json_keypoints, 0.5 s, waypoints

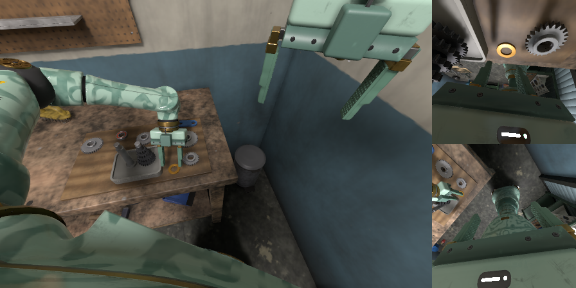R 346 -39 399, 0 0 -100, 0 -100 0, 110. L 350 266 64, -51 -14 -85, 28 -96 -1, 51. Base. Camera 119 24 543, 59 20 -78, 32 -95 0
{"right": {"points": [346.0, -38.6, 519.4, 345.8, 26.4, 399.4, 345.9, -103.6, 399.4]}, "left": {"points": [411.2, 283.2, 166.3, 360.0, 231.9, 64.3, 340.1, 299.7, 64.7]}, "base": [0.0, 0.0, 0.000]}

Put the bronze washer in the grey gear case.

{"right": {"points": [346.2, -38.4, 519.3, 346.0, 26.6, 399.4, 346.1, -103.4, 399.3]}, "left": {"points": [411.6, 283.4, 128.0, 360.6, 232.1, 26.0, 340.7, 299.8, 26.3]}, "base": [0.1, -0.2, 0.000]}
